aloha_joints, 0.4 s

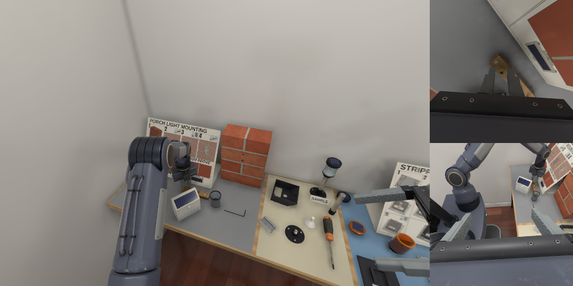R joints -31 -14 -32 101 29 92 89, 304 -171 443, -1 83 -55, 100 2 0, 110. L joints 4 53 -23 69 -2 54 29, 573 361 48, 0 0 -100, 71 -70 0, 22. Torso joints 517. Base. Camera 55 29 746, 76 27 -59, 33 -94 0
[0.071, 0.919, -0.394, 1.205, -0.028, 0.951, 0.502, 0.20, -0.540, -0.236, -0.563, 1.755, 0.512, 1.601, 1.556, 1.00, 0.517, 0.000, 0.000, 0.000]

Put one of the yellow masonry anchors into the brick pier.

[0.074, 0.929, -0.393, 1.207, -0.026, 0.938, 0.503, 0.00, -0.540, -0.236, -0.563, 1.755, 0.512, 1.601, 1.557, 1.00, 0.517, 0.000, 0.000, 0.000]
